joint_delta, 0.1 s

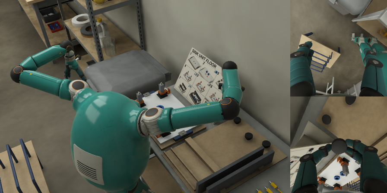R joints 101 93 -86 97 -74 88 12, 445 -422 1041, 0 -1 -100, -97 -24 0, 32, tips 0 -25 145, 12 24 146, -12 25 146. L joints 101 135 -79 131 -66 93 -71, 221 454 1076, 0 0 -100, 0 -100 0, 126, tips 0 75 145, 12 -74 147, -12 -74 147. Torso joints 472. Base. Camera -770 -807 2158, 61 46 -64, 54 -84 -9

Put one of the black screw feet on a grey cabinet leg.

R540447500527510510528485t500519493i500484495m500484495 L501501502500501501499500 T499 B500500500
